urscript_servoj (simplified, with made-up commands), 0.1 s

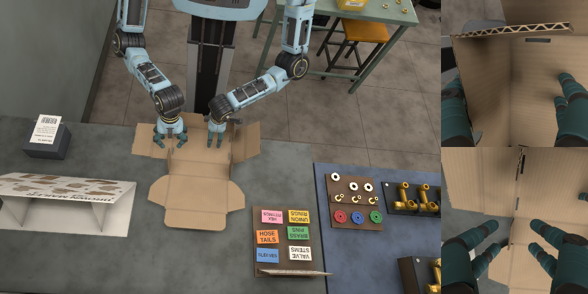R joints 20 14 -34 98 19 -101 -61, 454 -114 113, 10 0 -99, -12 99 -1, 40, tips 19 -28 131, 19 28 131, -19 28 131, -19 -28 131. L joints 24 15 -59 87 37 -94 -125, 341 44 29, -19 0 -98, 98 1 -19, 112, tips 18 65 131, 19 -66 131, -19 -64 132, -19 66 131. Torso joints 855. Base. Camera 946 -26 1062, -45 8 -89, -5 99 12
right: servoj([0.3405, 0.2383, -0.6012, 1.7030, 0.3342, -1.7555, -1.0679])
right: rq_move(164)
right: set_thumb([0.019, -0.028, 0.131])
right: set_index([0.019, 0.028, 0.131])
right: set_middle([-0.019, 0.028, 0.131])
right: set_ring([-0.019, -0.028, 0.131])
left: servoj([0.4166, 0.2593, -1.0211, 1.5192, 0.6445, -1.6446, -2.1865])
left: rq_move(0)
left: set_thumb([0.018, 0.065, 0.131])
left: set_index([0.019, -0.066, 0.131])
left: set_middle([-0.019, -0.064, 0.132])
left: set_ring([-0.019, 0.066, 0.131])
set_torso([0.855])
set_base([0.000, 0.000, 0.0000])

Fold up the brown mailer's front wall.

right: servoj([0.3152, 0.2136, -0.5961, 1.5933, 0.2844, -1.6447, -0.9937])
left: servoj([0.4182, 0.2561, -1.0193, 1.5100, 0.6499, -1.6457, -2.1909])
left: set_thumb([0.018, 0.064, 0.131])
left: set_index([0.019, -0.065, 0.132])
left: set_middle([-0.019, -0.063, 0.132])
left: set_ring([-0.019, 0.064, 0.132])
set_base([0.000, 0.000, 0.0004])
